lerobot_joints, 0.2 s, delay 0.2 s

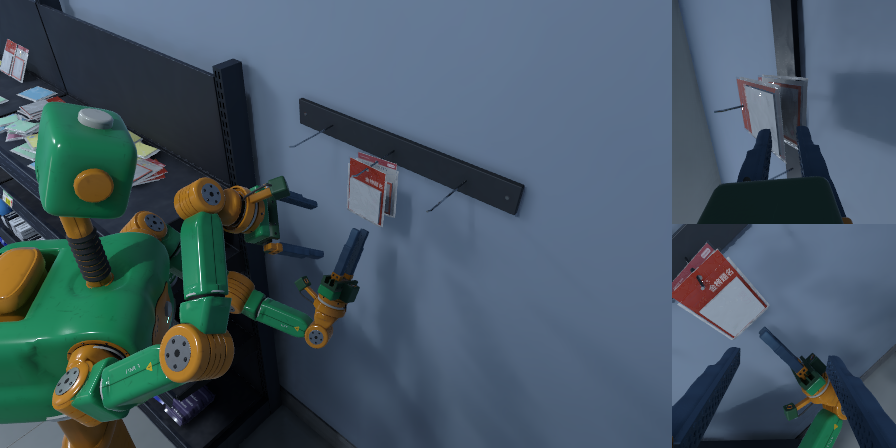R joints 121 13 -58 88 -101 94 88, 413 43 1323, 68 42 -60, 7 -86 -51, 80. L joints 46 -9 -31 36 -132 -88 23, 508 151 1212, 39 40 83, 59 58 -55, 22. Torso joints 857. Camera 404 -628 1873, 6 78 -63, 100 -7 0
{"right_j1.pos": 120.5, "right_j2.pos": 12.6, "right_j3.pos": -57.6, "right_j4.pos": 88.1, "right_j5.pos": -100.8, "right_j6.pos": 93.6, "right_j7.pos": 87.7, "right_grip.pos": 100, "left_j1.pos": 45.8, "left_j2.pos": -8.8, "left_j3.pos": -30.5, "left_j4.pos": 35.6, "left_j5.pos": -132.5, "left_j6.pos": -87.9, "left_j7.pos": 22.6, "left_grip.pos": 28, "t1.pos": 856.6}

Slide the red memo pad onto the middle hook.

{"right_j1.pos": 120.5, "right_j2.pos": 12.6, "right_j3.pos": -57.6, "right_j4.pos": 88.1, "right_j5.pos": -100.8, "right_j6.pos": 93.6, "right_j7.pos": 87.8, "right_grip.pos": 100, "left_j1.pos": 27.6, "left_j2.pos": -8.2, "left_j3.pos": -36.5, "left_j4.pos": 54.8, "left_j5.pos": -136.9, "left_j6.pos": -91.8, "left_j7.pos": 13.8, "left_grip.pos": 72, "t1.pos": 856.7}
